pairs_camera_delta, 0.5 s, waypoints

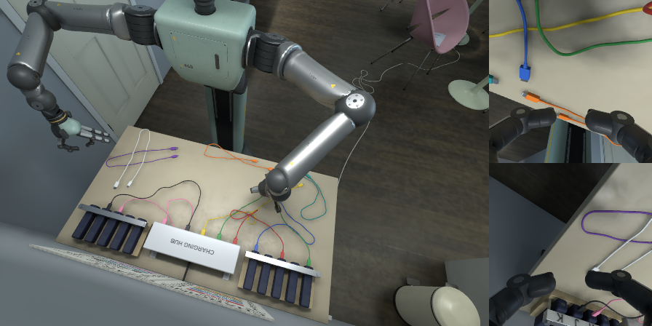R -672 -62 933, 6 65 76, 90 -36 23, 26, tips 0 -23 129, 23 101 130, 0 21 130, -23 103 129. L 86 97 943, -10 5 99, -96 24 -11, 25, tips 0 22 129, 23 -103 129, 0 -20 130, -23 -102 129. Base. Camera 966, 5 -46 -89

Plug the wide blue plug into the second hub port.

R: position x=+0 y=-1 z=-1 grip=-1 thumb thumb_x=+0 thumb_y=+0 thumb_z=+0 index index_x=+0 index_y=+2 index_z=-1 middle middle_x=+0 middle_y=+0 middle_z=+0 ring ring_x=+0 ring_y=+0 ring_z=+0 | L: position x=+65 y=-17 z=+72 rotation rx=-1.1 ry=+10.2 rz=+19.1 grip=+1 thumb thumb_x=+0 thumb_y=+0 thumb_z=+0 index index_x=+0 index_y=+0 index_z=+0 middle middle_x=+0 middle_y=+0 middle_z=+0 | base forward=+0 left=+0 turn_left=+0.0
